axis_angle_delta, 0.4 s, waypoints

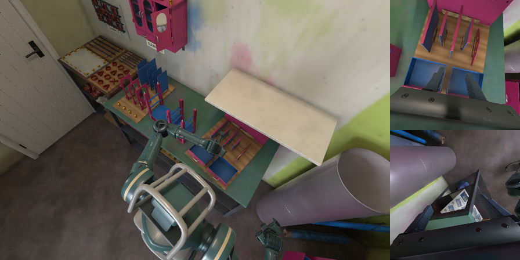R 305 -420 89, 42 0 -91, -85 34 -39, 110. L 502 25 215, 49 -7 -87, -14 -99 0, 51. Base. Camera 10 -93 1234, 43 27 -86, 58 -82 3

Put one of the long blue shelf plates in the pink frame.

right position: 0.0 0.0 0.0
left position: 14.3 -0.5 -6.7; rotation: 0.38 0.92 0.03 0.2; gripper: 2.9
base: 0.0 0.0 0.0
